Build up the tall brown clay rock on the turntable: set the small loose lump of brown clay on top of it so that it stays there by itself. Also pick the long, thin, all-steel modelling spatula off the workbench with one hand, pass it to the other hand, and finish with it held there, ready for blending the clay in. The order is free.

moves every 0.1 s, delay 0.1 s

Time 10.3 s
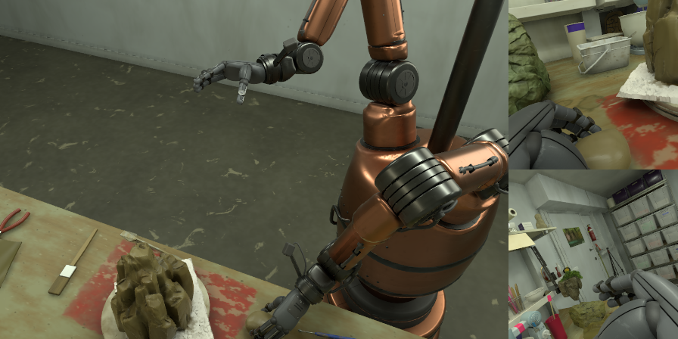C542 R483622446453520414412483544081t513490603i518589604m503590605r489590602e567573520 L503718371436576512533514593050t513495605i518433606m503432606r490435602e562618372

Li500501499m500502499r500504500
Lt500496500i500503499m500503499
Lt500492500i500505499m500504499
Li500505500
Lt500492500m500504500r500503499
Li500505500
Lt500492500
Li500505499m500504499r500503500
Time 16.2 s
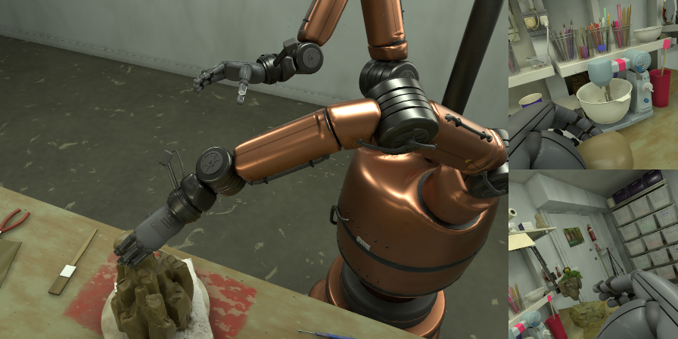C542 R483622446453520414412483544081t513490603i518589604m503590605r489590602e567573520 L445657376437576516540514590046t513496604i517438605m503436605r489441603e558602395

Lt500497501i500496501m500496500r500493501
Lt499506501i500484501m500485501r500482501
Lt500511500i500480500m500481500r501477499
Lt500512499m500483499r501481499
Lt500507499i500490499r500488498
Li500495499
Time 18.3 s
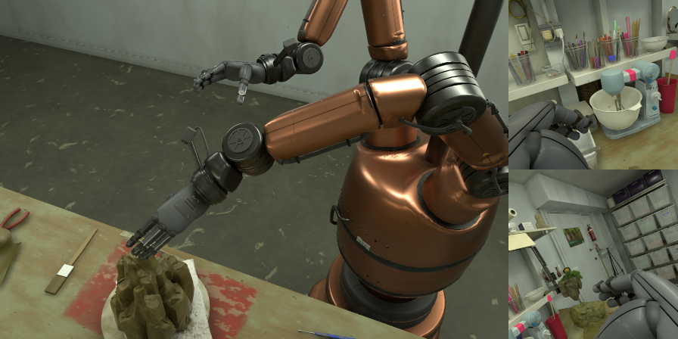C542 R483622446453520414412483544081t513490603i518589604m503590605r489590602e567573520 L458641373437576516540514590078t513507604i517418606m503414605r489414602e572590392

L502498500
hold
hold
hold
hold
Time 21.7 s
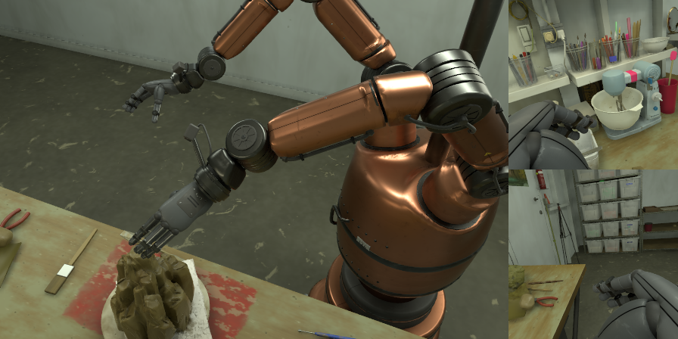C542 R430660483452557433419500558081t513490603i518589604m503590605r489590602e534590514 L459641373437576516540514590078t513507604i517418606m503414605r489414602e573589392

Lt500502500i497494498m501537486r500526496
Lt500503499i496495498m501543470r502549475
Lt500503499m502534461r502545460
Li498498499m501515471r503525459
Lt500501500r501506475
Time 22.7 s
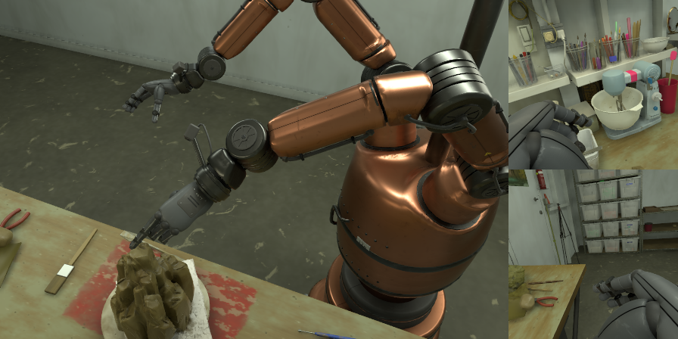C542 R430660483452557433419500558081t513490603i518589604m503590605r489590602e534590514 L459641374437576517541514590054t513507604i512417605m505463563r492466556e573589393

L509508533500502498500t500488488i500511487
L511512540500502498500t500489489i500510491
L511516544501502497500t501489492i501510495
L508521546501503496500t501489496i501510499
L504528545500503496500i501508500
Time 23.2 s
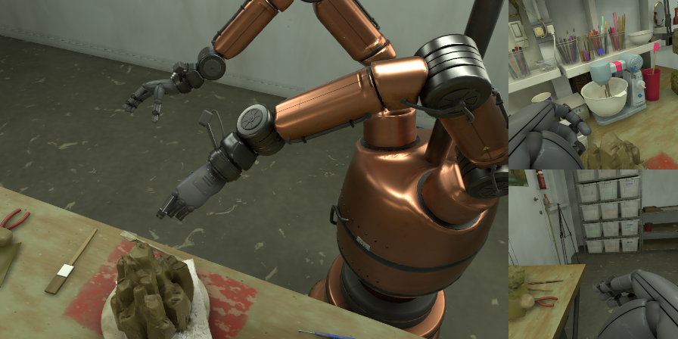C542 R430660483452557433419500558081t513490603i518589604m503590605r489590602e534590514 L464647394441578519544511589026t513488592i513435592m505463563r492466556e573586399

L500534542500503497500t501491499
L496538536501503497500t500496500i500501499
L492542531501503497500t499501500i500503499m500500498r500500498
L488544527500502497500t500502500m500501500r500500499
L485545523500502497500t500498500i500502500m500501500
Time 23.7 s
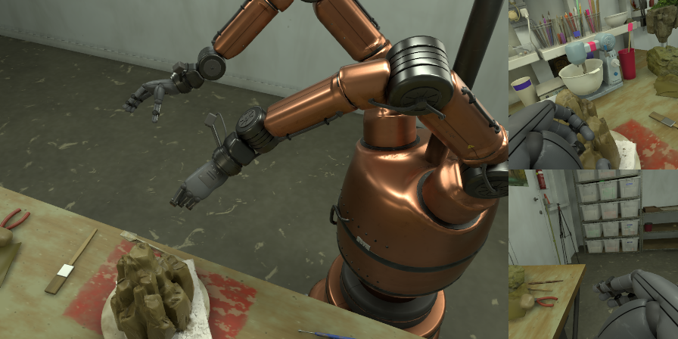C542 R430660483452557433419500558081t513490603i518589604m503590605r489590602e534590514 L462668415447582523550508586015t514480591i514442591m505463562r492466555e561595408

L482546520501503497500t501496500m500500501r500500501
L480546517501503497500t500499499i500501500
L478546514501502497500t501498499i501505499m500500498r500499498
L476546511501503497500t500501500i500501500m500499500r500499500
L475545509500503498500t500497499i500502499m500500499r500500499
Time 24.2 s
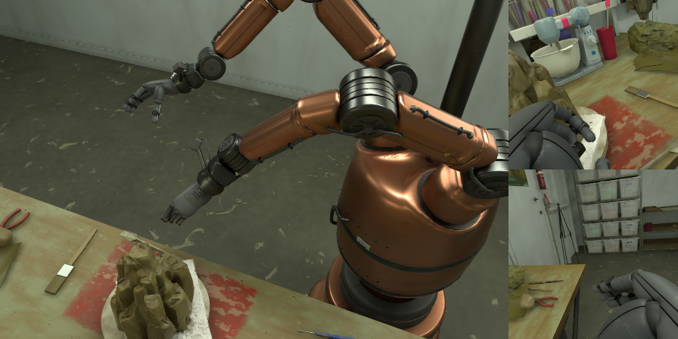C542 R430660483452557433419500558081t513490603i518589604m503590605r489590602e534590514 L451693425453584526554504584011t514478590i515446591m505464561r492466554e546615414

L477541507500502498500t500499501i500498501m500500501r500500501
L480538505501502498500
L482533501501502498500r500500501
L484527499
L488522498500501499500
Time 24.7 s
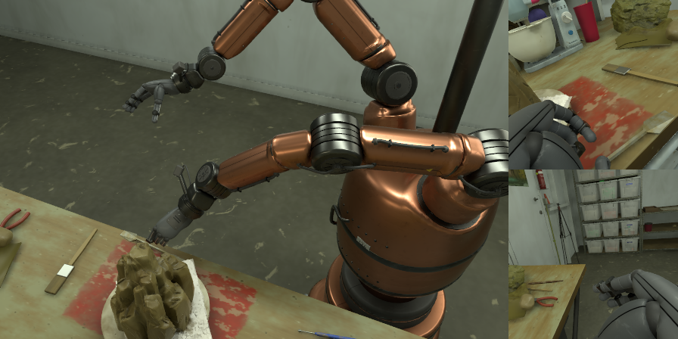C542 R430660483452557433419500558081t513490603i518589604m503590605r489590602e534590514 L440714427458586529558500582010t514477591i515444592m505464562r492466555e539639417

L491517498
L494510498500501500500
L498504499
hold
hold
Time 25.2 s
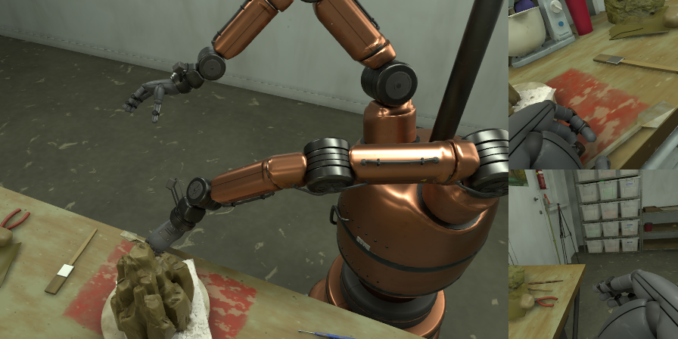C542 R430660483452557433419500558081t513490603i518589604m503590605r489590602e534590514 L436721426460587529559500581010t514477591i515444592m505464562r492466555e538648418

hold
hold
hold
L500499501
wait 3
L500500499
L500503499
L500505499
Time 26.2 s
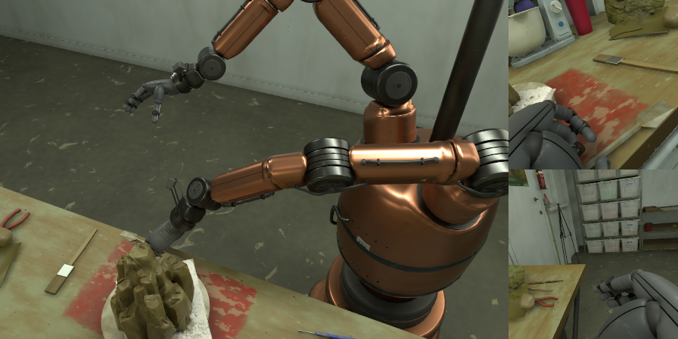C542 R430660483452557433419500558081t513490603i518589604m503590605r489590602e534590514 L436721426460587529559500581010t514477591i515444592m505464562r492466555e538648418

L500505499
L500505499
L500505500
L500505500
L501506500
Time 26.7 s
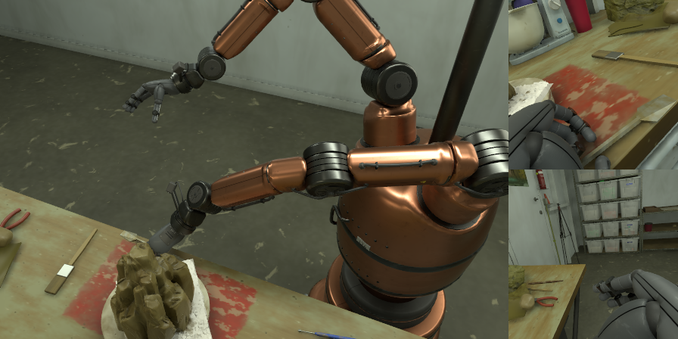C542 R431660483452557433419500558081t513490603i518589604m503590605r489590602e534590514 L436724426459587529559500581010t515477591i515444592m505464562r492466555e538651418

L500499500t500501500
L500499500i499500500
hold
L501500500
hold
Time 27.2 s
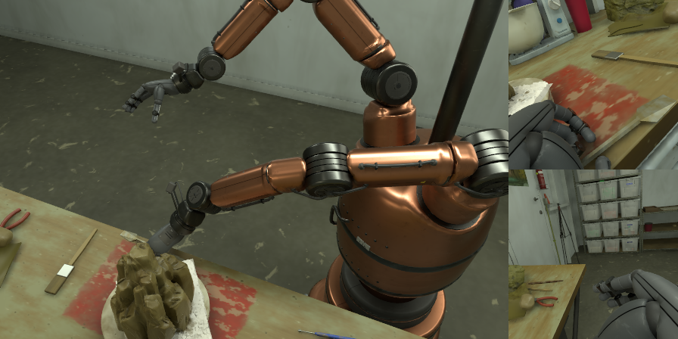C542 R430660483452557433419500558081t513490603i518589604m503590605r489590602e534590514 L436724426460587529559500581011t515477591i514444591m505464562r492466555e538651418

hold
Lt500495500i501505500
hold
L501500500
Li500505500
Li500505500
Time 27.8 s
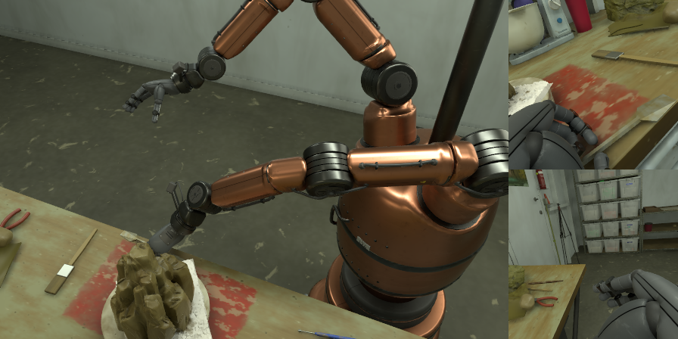C542 R430660483452557433419500558081t513490603i518589604m503590605r489590602e534590514 L436724426460587529559500581004t515473591i515449592m505464562r492466555e538651418

Lt499499500i500505500
Lt500503500i501505500
L500501500i501505500
Lt500499499i500501499
Lt500495499i500502498m500500498r500500498
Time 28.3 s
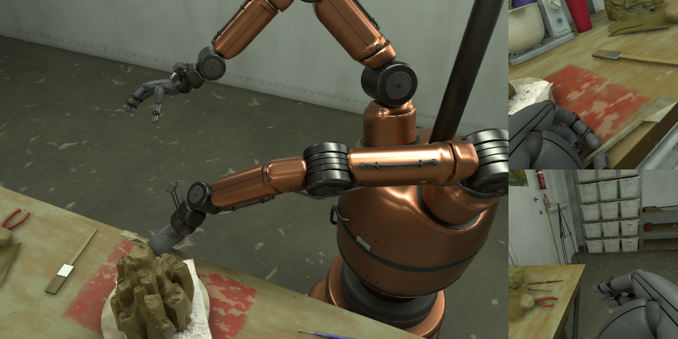C542 R430660483452557433419500558081t513490603i518589604m503590605r489590602e534590514 L436724426459587529559500581002t515474590i516456592m505464562r492466555e538651418

Lm500500497
Li501503498r500500497
Lm500500497
Lt500496498i501504498m500500497r500500498
Lt500495498r500500498
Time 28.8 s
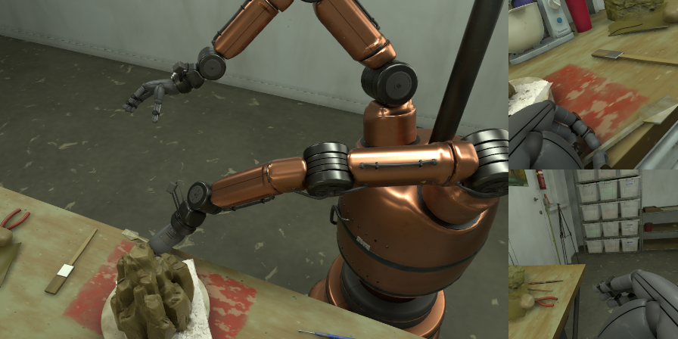C542 R431660483452557433419500558081t513490603i518589604m503590605r489590602e534590514 L436724426460587529559500581000t515471590i516455591m505464558r492466552e538651418

Lm500500497r500500498
Rr500498500 Lt500494498i501506497r500500498
Ri501500500m501500500r500479500 Lm500500498r500500498
Ri502500500r501453487 Lm500500498r500499498
Rm502500500r502449465 Lt500494498m500499498r500499498
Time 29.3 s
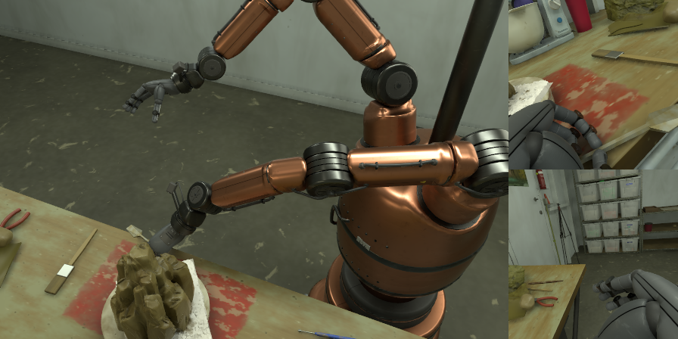C542 R430660483452557433419500558081t513490603i519589604m504590605r490568602e534590514 L436724426460587529559500581000t515471590i517456591m505464554r492466549e538651418

Rr502466454
Rr501489468
Rr501499485 Lr500499499
Rr500500495
R501500499t500506501i500492501m500493500 L500499500t501493497i500507496
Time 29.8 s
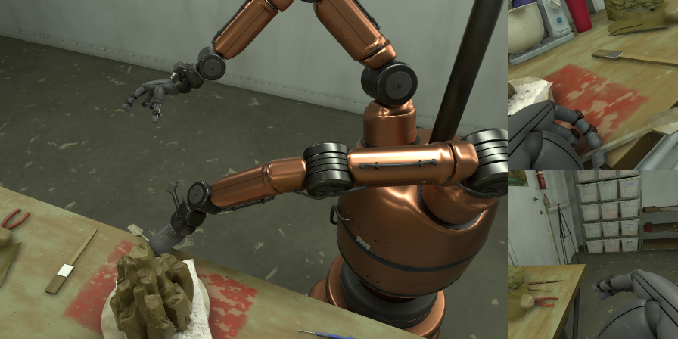C542 R430660483452557433419500558081t513489603i520589604m505590605r492534557e534590514 L436724426460587529559500581000t515471590i518456591m505463553r492464547e538651418

R505499496501498503500t500512501i500485501m500488500 L500494502t501492497
R509499493501495505500t500512501m500488500 L499487505t501494497i499506496
R514499490501493507500t500512500i500489500m500488500 L500477507t501495498i498505497
R517498488502491509500t500512500i500489500m500488500 L502470509t501497499i498503498
R521497484502490512500t500512500i500488500m500488500 L508462509m500500501r500500501
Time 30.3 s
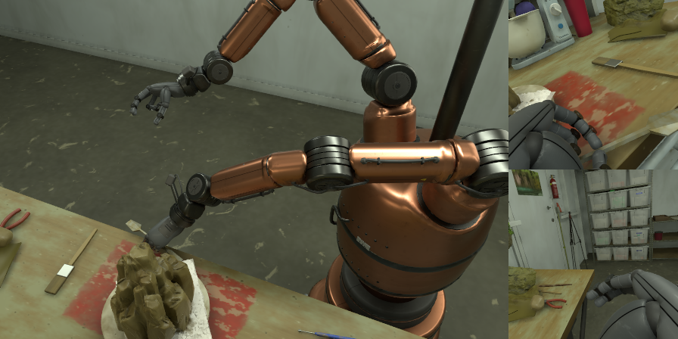C542 R436660479453554430414490550053t513506605i520570605m505573605r491534555e535590516 L436715429459587529559500581000t515471590i517456592m505463553r492464547e538644418

R523498482502489513500t500513500i500488500m500488500 L515457507501501500500i499503498
R523498481502488513500t500511500i500495500 L523455503501502500500t501496498i500504498
R523498481503488513500t500503500i500496500m500495500 L529456501501503500500i500503498
R524498482503488513500t500503500m500496500 L532458500501503500500i501504498
R524498482502488513500i500497500m500498500 L533458499501502500500t501495498i501505497
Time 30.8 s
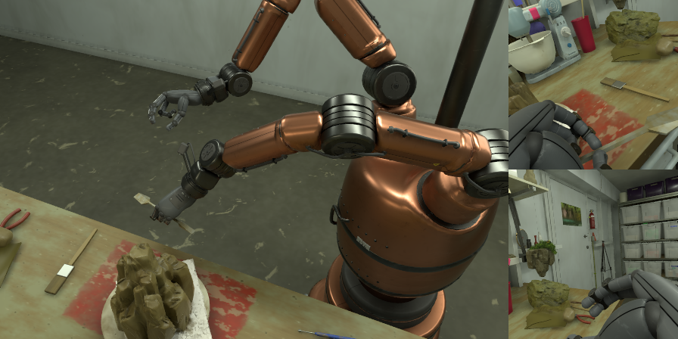C542 R448658468457547423411467530030t513518605i520560605m505560605r491534555e535590519 L448692431460586532562499579000t515471590i516456592m505463554r492464548e546615412

R523498481502487513500t500507499i500495499m500496499r500500499 L534459497501502500500t501494498i501506497m500500499r500500499
R523498481503487513500t500503499i500498499m500498499r501500500 L535461493501503500500t501493497i501507496
R523498482503488513500t500501500i500501500m500500501r500500501 L536466486502504500500
R523498481502488512500t500498501m500501501r500500501 L536472480503505501500t501492496i500508495
R523498481502488513500 L529481478504509502500t501491496i499508495
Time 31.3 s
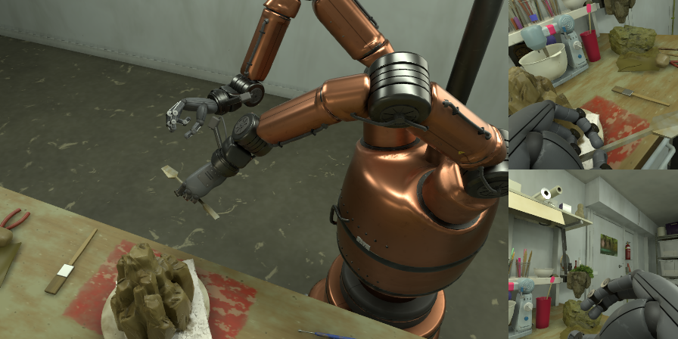C542 R461657458465541416417445507025t513521604i520558605m505558606r492534556e533592519 L467673425461584537566498575000t515470590i519456592m505463553r492464547e563593402

R522498482503488513500t500499500 L522490478506514503500
R522498482503488513500 L519495477508517503500t501493497i499507496
R522498481502488513500 L519498476508517503500i500507496
R523498481502488513500 L519500474508517504500t502494497i500506496
R523497481503488513500 L518503471508517504500t502495498i501505497
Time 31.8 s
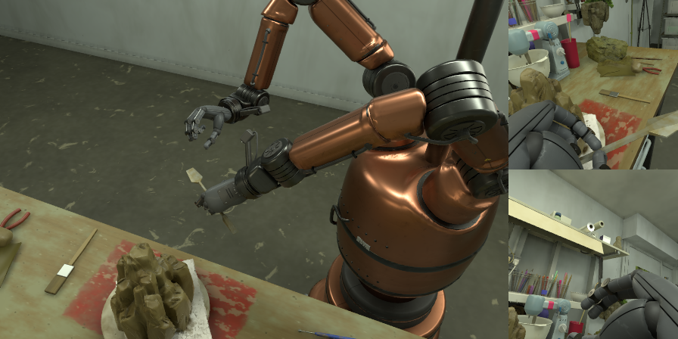C542 R473656448475538411434426487026t513520604i520558605m505558606r492534556e530594517 L479670413470576558585495552000t514471591i516456592m505463553r492464547e576592381

R523497480503488513500 L517505468508516504500
R523498481502488512500 L517506467508516504500
R522498482502488513500 L517507467508516504500
R522498481503488513500 L516507468507515504500t501496498i501504497m500500501r500500501
R520499480503488513500 L514507471506514504500
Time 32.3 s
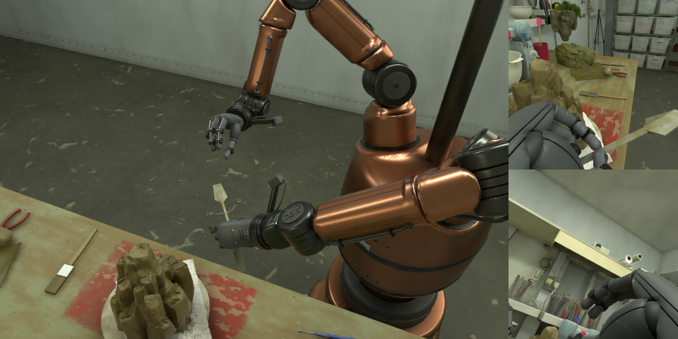C542 R486655437486538409458414471026t513520604i520558605m505558606r492534556e528596514 L489673397484565574597496524000t515471591i516456592m505463553r492464547e586606360

R518500480502488513500 L512506475506513503500
R515502479502488512500 L510506479505511502500m500500501
R512503478502489511500 L509505483504508502500
R510505477502490511500 L507503487503506502500
R508507477502491510500 L505502490502505501500
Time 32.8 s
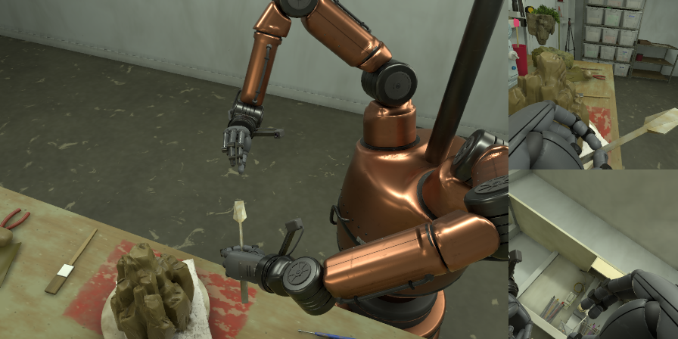C542 R494656425497540408486409461026t513520604i520558605m505558606r492534556e524599508 L495676386496559581600499505000t515471591i516456592m505463554r492464548e588615353

R505507480502493508500
R502506483502494506500 L501500500501501500500
R501505486501495505500 L500499501
R501504490501496504500 L500499500
R501502495
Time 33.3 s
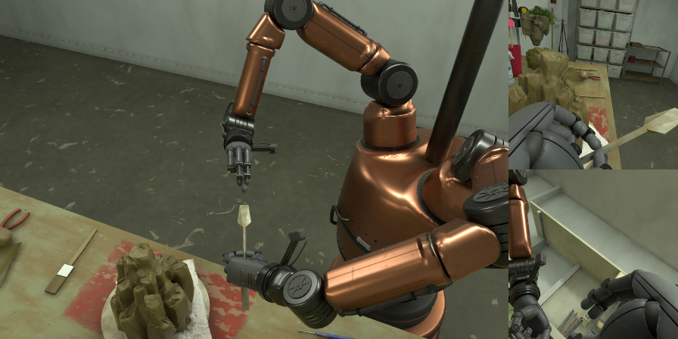C542 R496660416503542409501409458026t513520604i520558605m505558606r492534556e521603502 L495676385498557582600500503000t515471591i516456592m505463554r492464548e588616353

R500501499
hold
hold
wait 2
R500498501
hold
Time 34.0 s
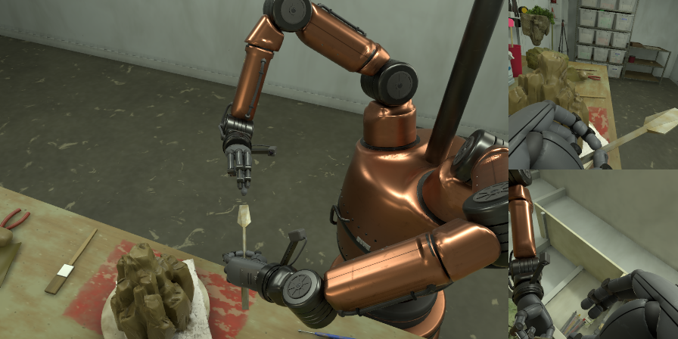C542 R496660416503543410501409458026t513520604i520558605m505558606r492534556e521603502 L495676385498557582600499503000t515471591i516456592m505463554r492464548e588616353

hold
R501501500499500500500t500501500i500499500m500498499
R501505499497501499500t500503500
R500510498496502498500t501507499i500497500m500496499r500500498
R500514496494502497500t500502500i500499500m500499500r500500499e490516492
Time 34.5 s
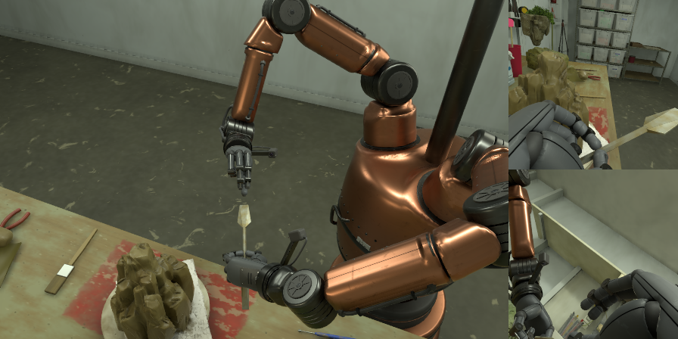C542 R496662416502539408499408461022t513523604i520557605m505556605r492534556e519606501 L495676385498557582600500503000t515471591i516456592m505463554r492464548e588616353

R501514495493502497500t500506498i500496499m500497499r500500499
R501512492495501497500t500501500i500499500m500499500r500500501
R500509490t500506498i500496499m500497499r500500499
R501506489t501509498i499495499m500496499r500500497
R501504491500501500500t500499500i500499500m500500501r500500501
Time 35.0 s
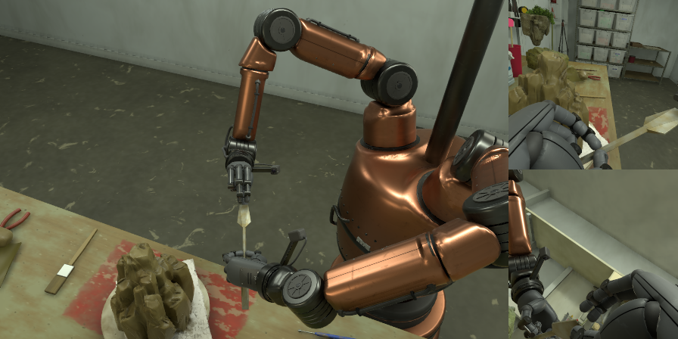C542 R496668411502533406495406467011t513530603i519552604m505553604r492534554e515613497 L495676385498557582600499503000t515471591i516456592m505463554r492464548e588616353

R500501495t499494502i500502501m500502501
Ri501503501r500500502
hold
hold
Rt500505500i500495500m500496500
hold
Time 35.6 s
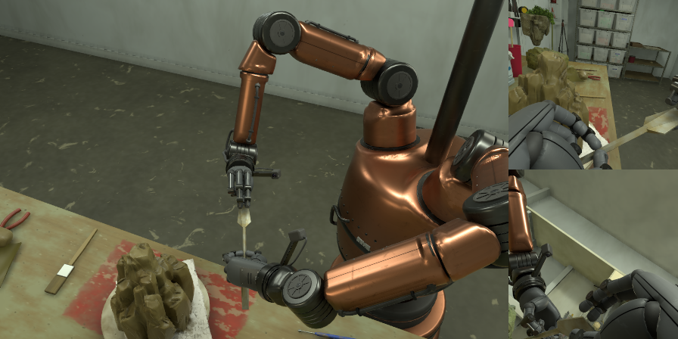C542 R496668410501533405495406467017t512525605i520554605m505554605r492534555e515614496 L495676385498557582600499503000t515471591i516456592m505463554r492464548e588616353

Rt500506500i500495500m500495500
Rt500505500i500495500m500495500
Rt500504500i500495500m500495500
Rt500505500i500495500m500495500
Rt500505500i500495500m500495500
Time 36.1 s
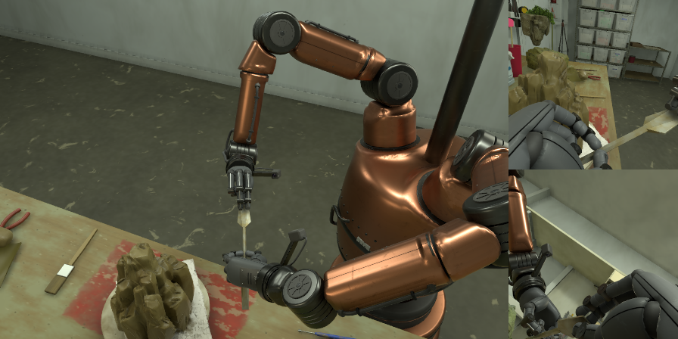C542 R496668410501533405495406467001t512532605i520546606m505546605r492534555e515614496 L495676385498557582600499503000t515471591i516456592m505463554r492464548e588616353

Rt500502500m500497500
Rt501512495i498494497m499496497r500500499
Rt503523488i497489494m499491494r500500497
Rt505531482i496486492m499487491
Rt505529483
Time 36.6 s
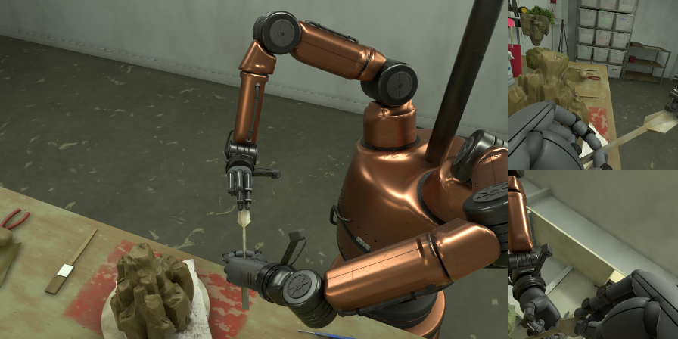C542 R496668410501533405495406467000t512535604i520544605m505544604r492534553e515614496 L495676385498557582600500503000t515471590i516456592m505463554r492464548e588616353

Rt505528484i495485492m499486492r500500498
Ri497483492r500500498
Rr500500498
hold
Ri496484492r500500498
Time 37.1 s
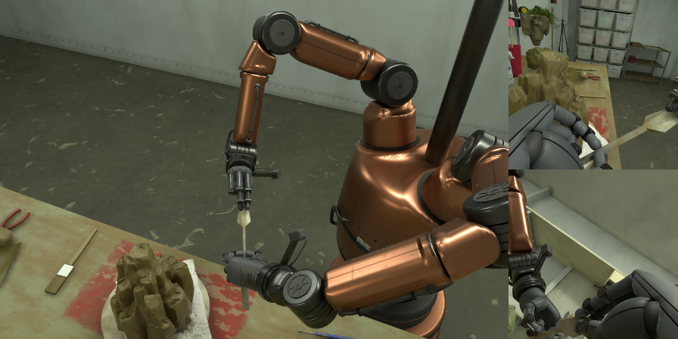C542 R496668410501533405495406467000t512535604i519544605m505544604r492534550e515614496 L495676385498557582600499503000t516471591i516456592m505463554r492464548e588616353

Lt499496498r500501501
hold
Rt504528484r500501498 Lt500498499i500502499
Lt501500500i500501500r500499499
Lt501502500i500498500r500499499
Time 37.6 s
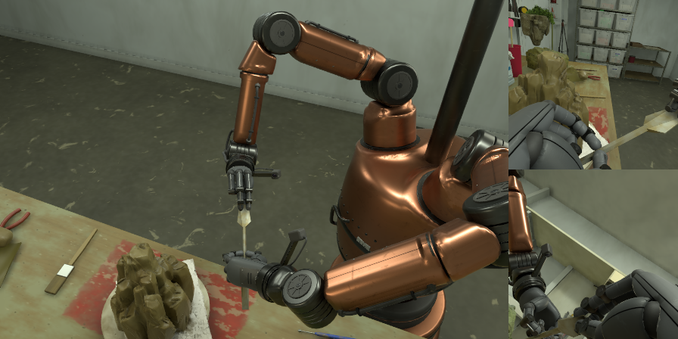C542 R496668410501533405495406467000t512535604i521543605m505544604r492535548e514614496 L495676385498557582600500503000t515471591i516455592m505463554r492465549e588616353

Lt501504500i500496500
Rr500501499 Lt499511500i498486500m500500502r500501502
Lt497516500i497480499m500500505r500501504
Lt498511501m500500505r500502505
Lt499507500m500500505r500501504
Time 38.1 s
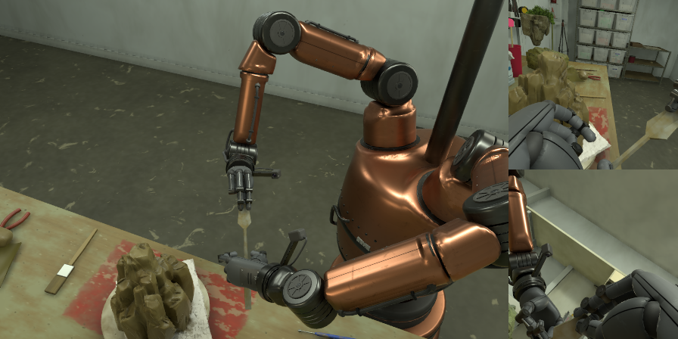C542 R496668410501533406495406467000t512536603i521543605m506545605r492536547e515614496 L495676385498557582600499503022t514485591i514437592m505463558r492465552e588616353

Lr500501504
Lt500501499m500501503
Rt506527485m498484490
Lm500500501
hold
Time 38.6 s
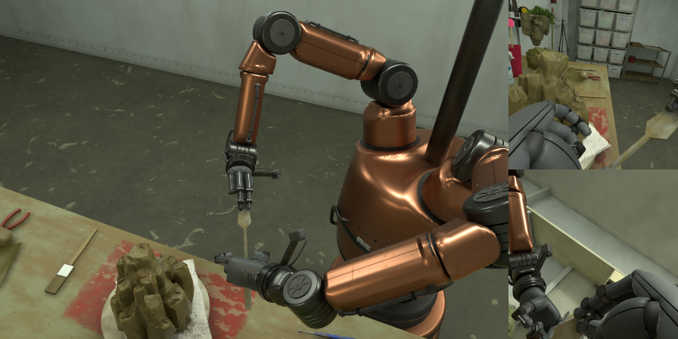C542 R496668410501533406495406467000t512536603i521543605m506545605r492536547e515614496 L495676385498557582600499503026t514487590i513434591m505464562r492466555e588616353

hold
L501498498
L501494493
L500490487
L500487482
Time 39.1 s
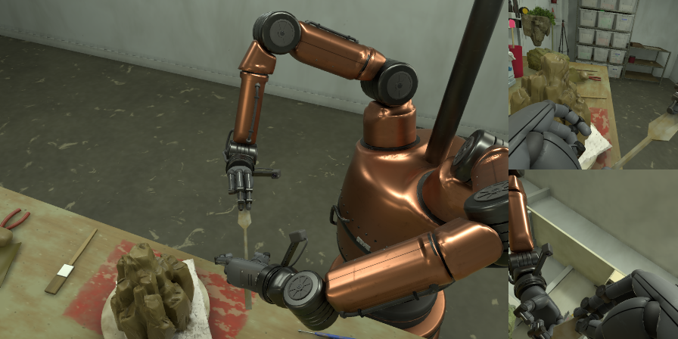C542 R496668410501533406495406467000t512536603i521543605m506545605r492536547e515614496 L495674382498557582600499503026t514487590i513434591m505463562r492466555e588615353

L501486480
L501485479
L501487481
L500489485
L500492490
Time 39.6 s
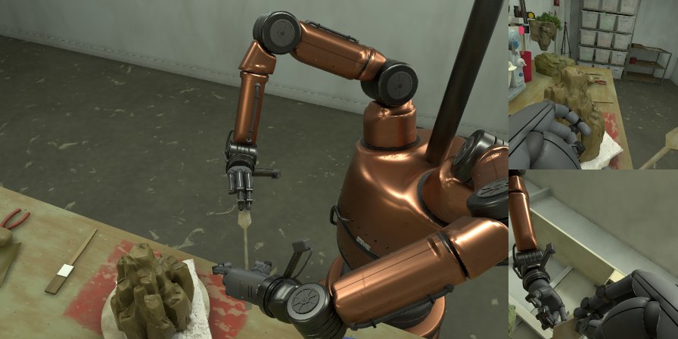C542 R496668410501533406495406467000t512536603i521543605m506545605r492536547e515614496 L496667372498557582600499503026t514487590i513434591m505463562r492466555e589614353

L500496496
Rt506527485i494484491
hold
hold
R499499506498501498500
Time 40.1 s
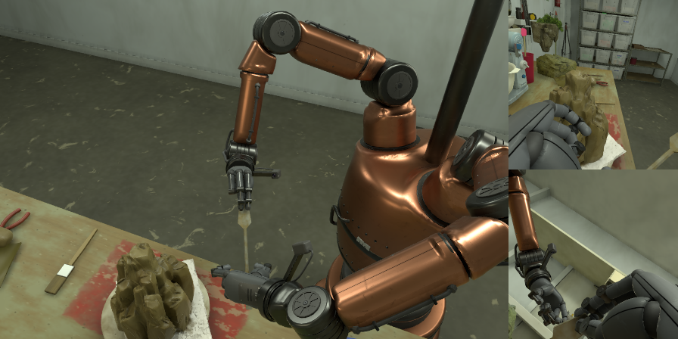C542 R496668410501533406495406467000t512536603i520544605m506545605r492536547e515614496 L496666371498557582600499503026t514487590i513434591m505463562r492466555e589614353

R496497512496503496500
R494496518495506494500
R493495523494508492500
R491494528492509491500
R490494530491509490500 L500499500
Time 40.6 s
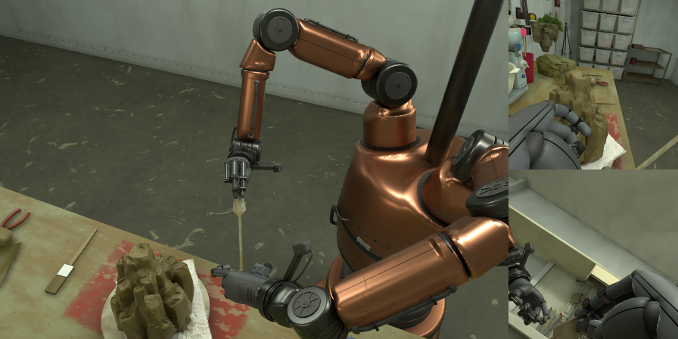C542 R492666420493523403480404478000t512536603i520544605m506545605r492536547e514615503 L496666371498557582600499503026t514487590i513434591m505463562r492466555e589614353

R489494530491510489500 L499495503500499500500
R489494530491510489500 L497491506500498500500
R489494528491510489500t506526486m498483489 L495486509499497500500
R487494527491510489500 L494483510499496500500
R486494525491510490500 L493480512499496500500
